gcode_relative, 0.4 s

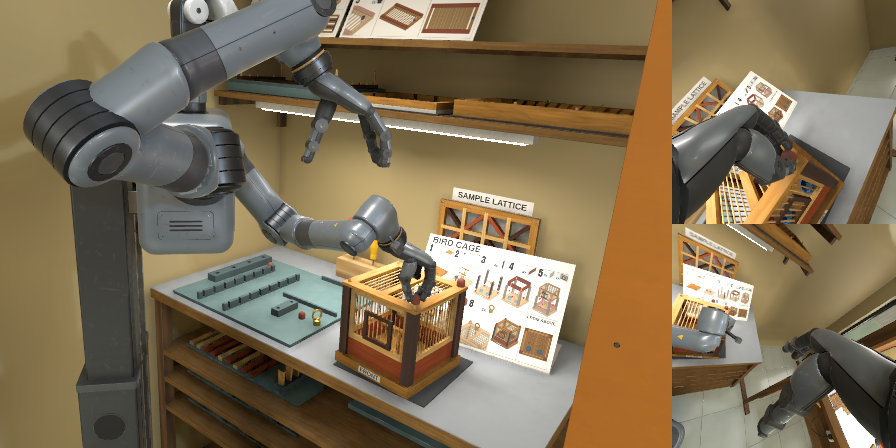R 301 -242 1441, 0 0 -100, 100 0 0, 96, tips 17 -13 122, 29 106 123, 6 107 125, -18 107 121. L 539 -35 1092, 4 2 -100, -98 -20 -4, 11, tips 17 -31 123, 25 -60 124, 6 -58 125, -14 -43 56. Camera 94 -1092 1588, 22 93 -29, 98 -21 6

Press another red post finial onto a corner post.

T2 G91 G1 X-0.5 Y-0.6 Z-9.2 A0.0 B0.0 C0.0 S0.0
